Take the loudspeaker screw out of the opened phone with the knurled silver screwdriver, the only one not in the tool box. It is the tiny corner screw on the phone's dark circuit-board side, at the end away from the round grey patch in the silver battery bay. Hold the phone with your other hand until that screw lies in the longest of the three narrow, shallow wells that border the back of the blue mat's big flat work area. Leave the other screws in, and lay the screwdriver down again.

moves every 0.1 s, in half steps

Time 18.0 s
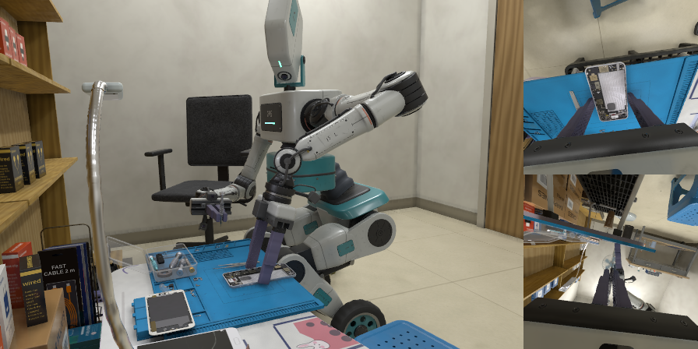C509 R469574521532500405594510532009e481577653 L494592461470595489534500406077e580493473

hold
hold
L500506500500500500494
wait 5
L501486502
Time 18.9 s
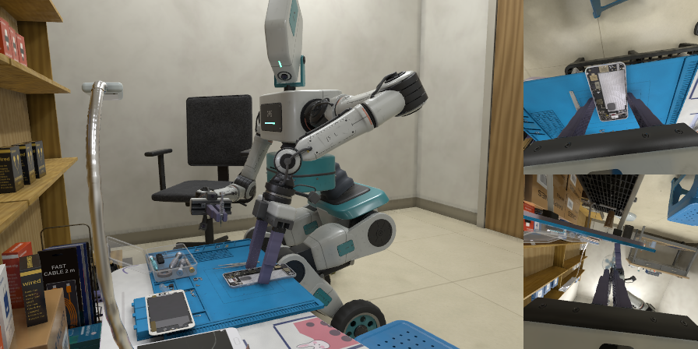C509 R469574521532500405594510532009e481577653 L494592461470595489534500406077e580493473

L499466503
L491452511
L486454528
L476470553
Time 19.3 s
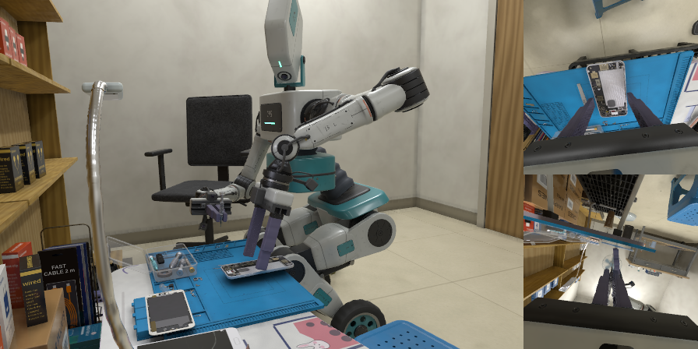C509 R469574521532500405594510532009e481577653 L492584464470595489534500406078e581491474

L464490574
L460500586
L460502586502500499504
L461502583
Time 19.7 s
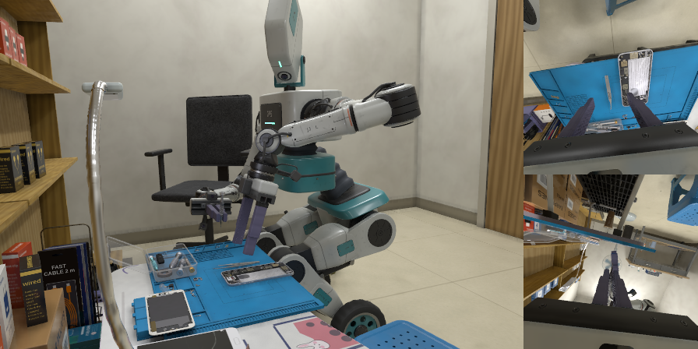C509 R469574521532500405594510532009e481577653 L484583481471595489534500406078e575502470

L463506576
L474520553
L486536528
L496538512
